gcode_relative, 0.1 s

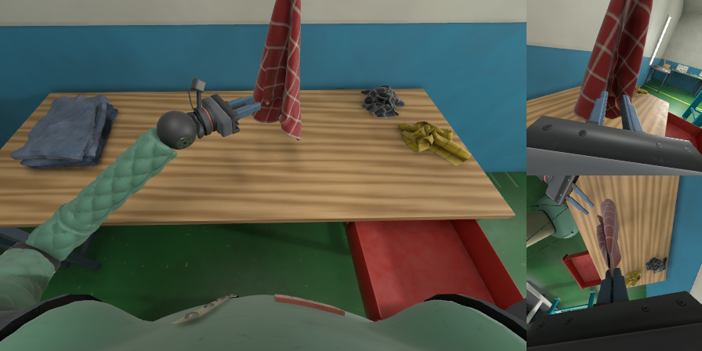R 703 -71 1418, 0 -21 -98, 100 1 0, 2. L 637 28 1121, 57 -82 -7, -82 -57 0, 24. Base. Head 0 54. Camera 135 1 1498, 58 0 -82, 0 -100 0

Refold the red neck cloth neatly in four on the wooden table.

T1 G91 G1 X0.0 Y0.0 Z0.0 A0.0 B0.0 C0.0 S0.0
T2 G91 G1 X2.2 Y-2.7 Z-0.3
